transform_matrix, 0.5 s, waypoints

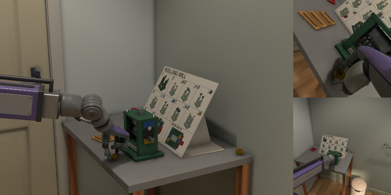R 636 -12 17, 0 0 -100, 87 50 0, 7, tips 15 26 122, 16 63 122, 7 33 81, -9 30 74, -17 31 64. Base. Camera 265 -1266 555, 36 90 -25, 93 -37 -1
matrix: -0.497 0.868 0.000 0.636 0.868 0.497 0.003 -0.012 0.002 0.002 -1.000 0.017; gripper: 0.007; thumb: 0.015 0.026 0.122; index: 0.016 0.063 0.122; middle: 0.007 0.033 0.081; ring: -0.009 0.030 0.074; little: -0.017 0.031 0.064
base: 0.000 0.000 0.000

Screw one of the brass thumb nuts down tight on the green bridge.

matrix: -0.496 0.868 0.002 0.641 0.868 0.496 0.002 -0.007 0.000 0.003 -1.000 0.090; gripper: 0.000; thumb: 0.017 0.045 0.117; index: 0.019 0.047 0.119; middle: 0.007 0.031 0.073; ring: -0.009 0.028 0.066; little: -0.016 0.030 0.059
